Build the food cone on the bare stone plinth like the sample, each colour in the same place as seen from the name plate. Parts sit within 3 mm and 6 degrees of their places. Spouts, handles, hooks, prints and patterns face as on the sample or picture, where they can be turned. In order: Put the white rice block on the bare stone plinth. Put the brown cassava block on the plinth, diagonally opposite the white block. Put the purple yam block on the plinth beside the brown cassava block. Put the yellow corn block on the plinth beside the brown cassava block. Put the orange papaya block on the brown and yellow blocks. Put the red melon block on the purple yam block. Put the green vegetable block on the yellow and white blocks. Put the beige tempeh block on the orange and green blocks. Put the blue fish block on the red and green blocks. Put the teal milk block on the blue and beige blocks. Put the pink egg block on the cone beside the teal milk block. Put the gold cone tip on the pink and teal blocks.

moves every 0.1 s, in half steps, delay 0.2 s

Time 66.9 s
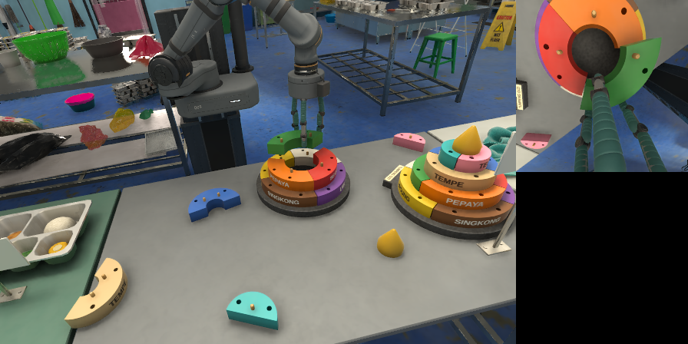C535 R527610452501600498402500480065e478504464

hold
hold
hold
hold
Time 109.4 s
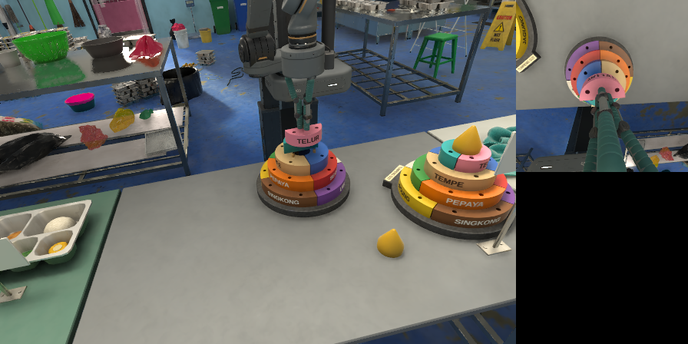C535 R521587427501600499439500421007e503490479

hold
R496504502
R493510503
R495516504
R497520503
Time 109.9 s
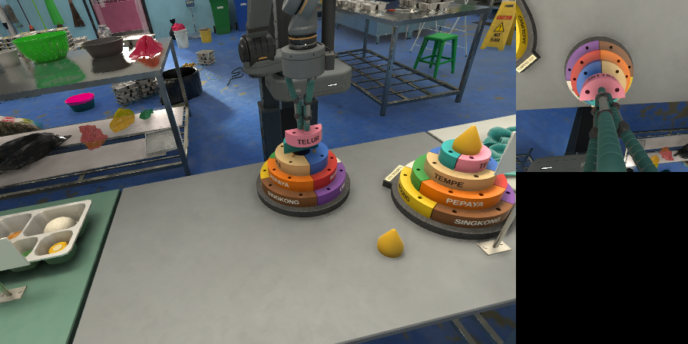C535 R521587428501600499439500421007e503490479

R499524503
R498528505
R498524505
R499518503
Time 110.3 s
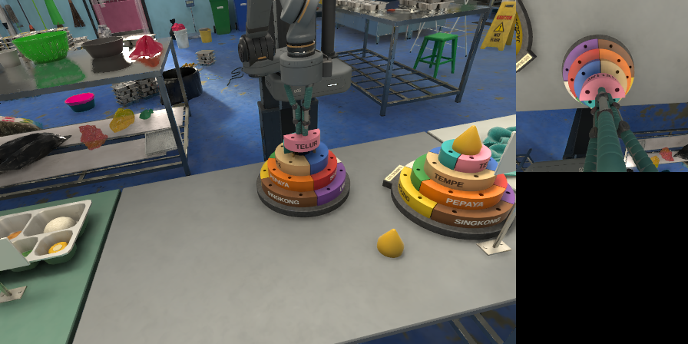C535 R520592428501600500439500421007e503491478

R502514499
R502514499
R500512500
R499508503
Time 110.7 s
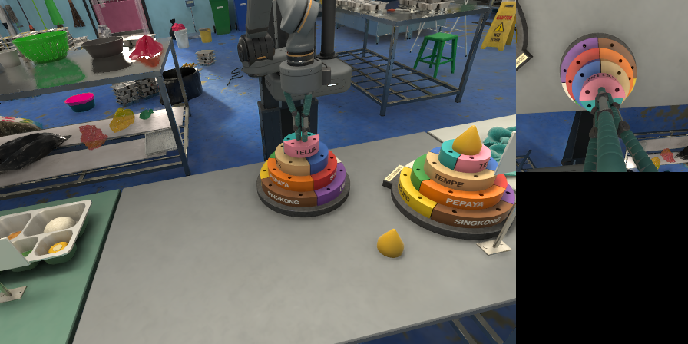C535 R520597429501600499439500421007e504492476

hold
R500502500
hold
hold
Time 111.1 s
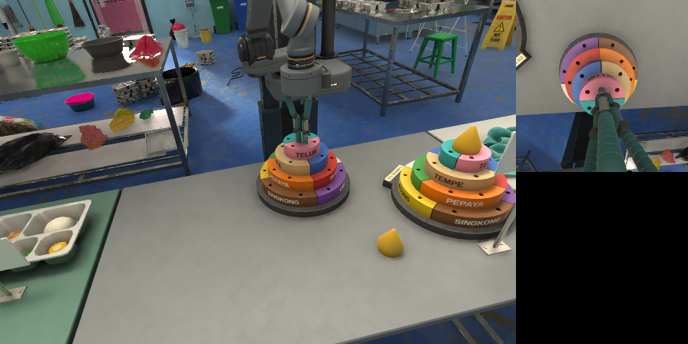C535 R520598429501600499439500421007e504493476

R500502500500500500510
R500502500502500499509
hold
hold
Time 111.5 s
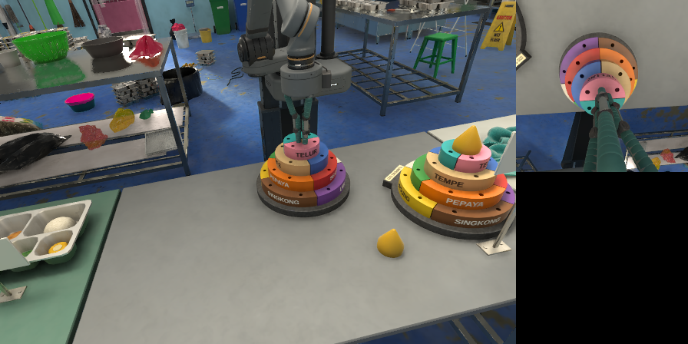C535 R520598429501600499439500421007e504493476

hold
hold
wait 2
R500490500
R503480497
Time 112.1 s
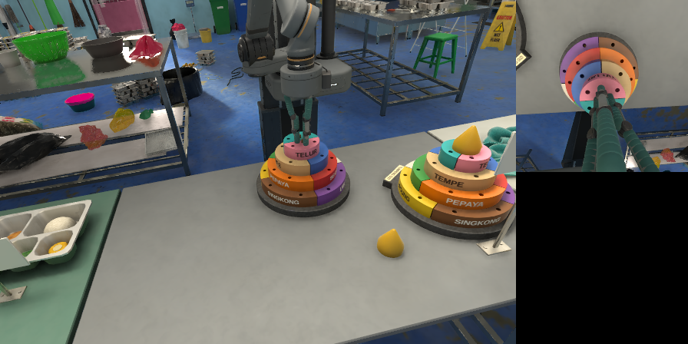C535 R520598429501600500439501421016e504493475

R511472485
R522472469500500500540
R536480446500500500540
R548492428501500502540
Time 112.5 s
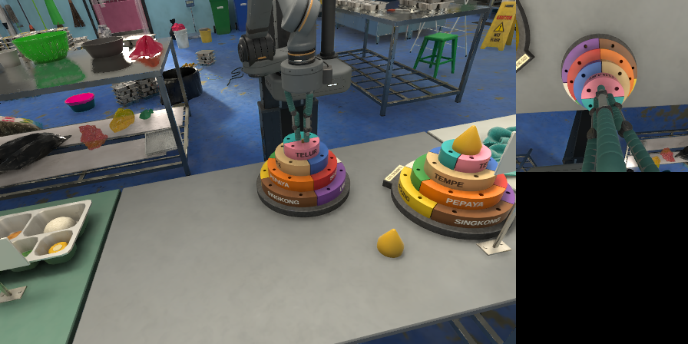C535 R521594428501600500439501421016e504492476

R559504417501500502540
R563512411498500501540
R563518411498500501537
R563524411
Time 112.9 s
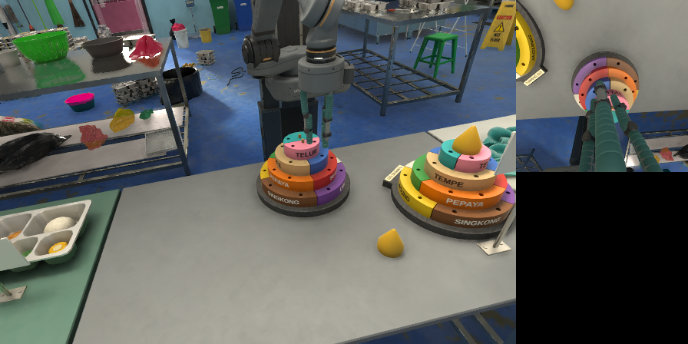C535 R531592413500600501439501421040e512496463

R561534412497500499500
R557542414e550566427
R556550416e551574429
R555554419e554576432
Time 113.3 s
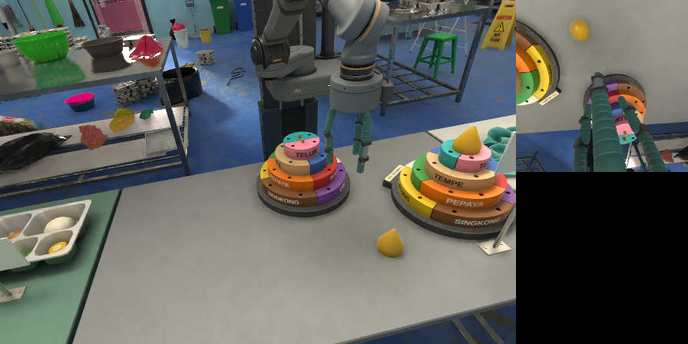C535 R545597394500600501439501421076e524507445

R555558419
R553558424
R543556437
R530550453
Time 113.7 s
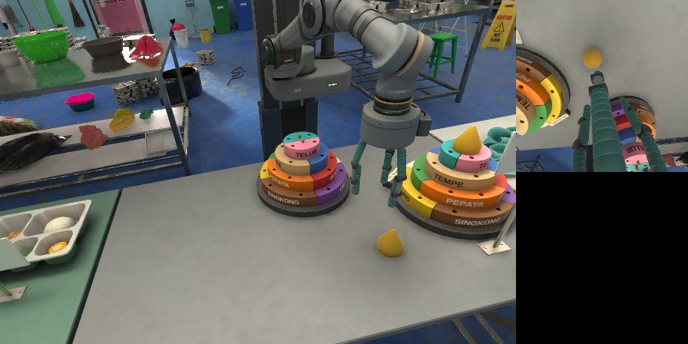C535 R557608376500600502439502421077e537525429

R516538470
R506524484
R500512494
R500504496
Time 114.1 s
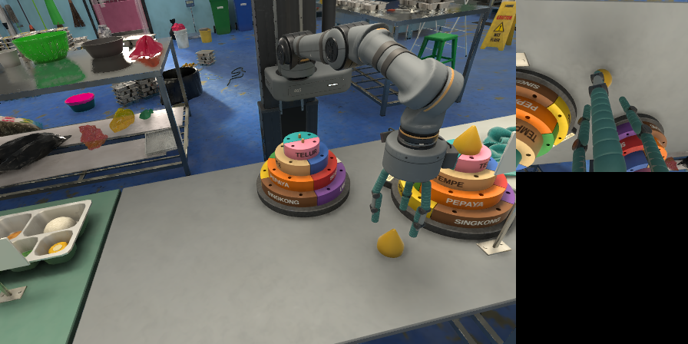C535 R564619366500600501439501421077e547540421

hold
hold
R500500500
hold
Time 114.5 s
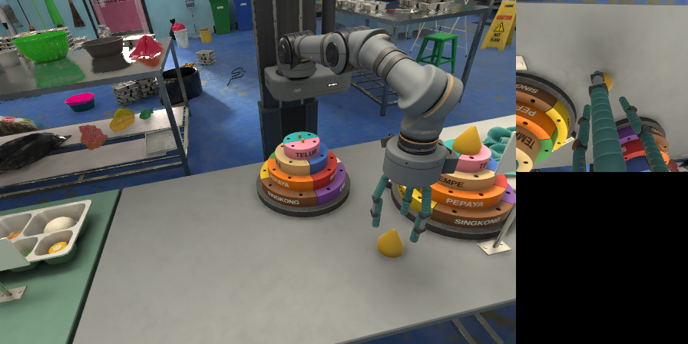C535 R564621365500600500439500421077e547542421

hold
hold
R496522502
R492544501
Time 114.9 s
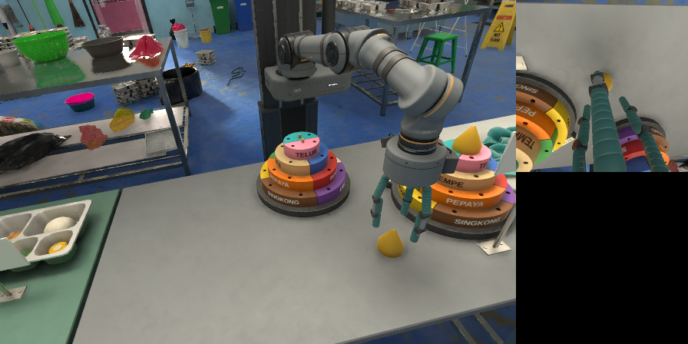C535 R564621365501600500439500421077e547541421

R492556501501500502500
R496556500
R500552500
R500540500498500501494
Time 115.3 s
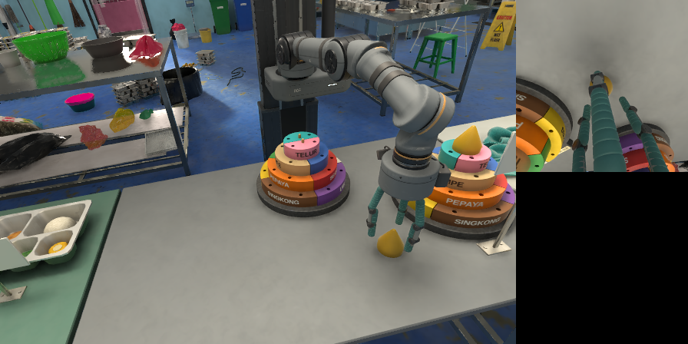C535 R563630365500600501439500421077e546545421

R499526498
R500514500499500498460
R500506500499500498460
R500504500500500500460
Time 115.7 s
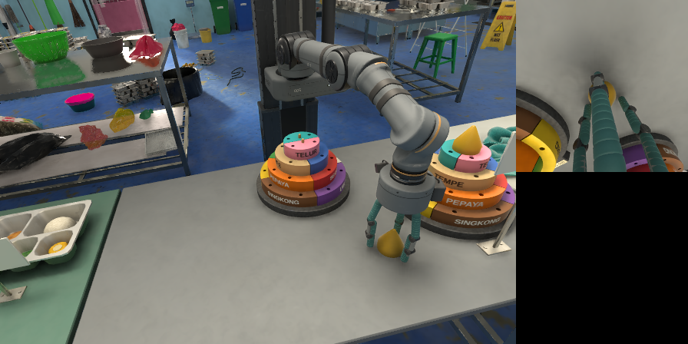C535 R563638365499600500439499421070e547551420

R500502500500500500460
R499502498500500500490
R499502498500500500490
R500502500500500500490
